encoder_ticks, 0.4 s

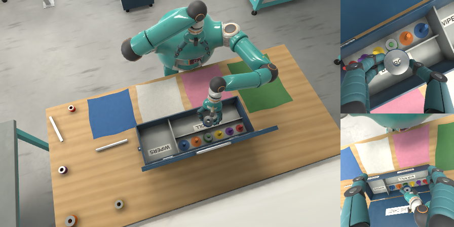R joints 159 48 -60 93 -43 115 -172, 303 -27 370, 0 0 -100, 0 100 0, 126, tips 0 -75 146, 12 74 147, -12 74 147. L joints 121 51 -60 102 -97 95 -32, 553 35 139, 33 -10 -94, -33 -94 -1, 47, tips 0 32 145, 12 -33 146, -12 -32 147. Torso joints 344. Base. Camera 931 -187 1180, -39 3 -92, 12 99 -2
3859,2596,1366,3106,1562,3357,96,126,0,-75,146,12,74,147,-12,74,147,3420,2624,1362,3206,945,3129,1680,47,0,32,145,12,-33,146,-12,-32,147,344,0,0,2048

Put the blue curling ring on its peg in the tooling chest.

3859,2596,1367,3106,1563,3357,96,126,0,-75,146,12,74,147,-12,74,147,3447,2484,1335,3051,913,3088,1583,32,0,15,140,12,-20,143,-12,-18,144,344,0,0,2048
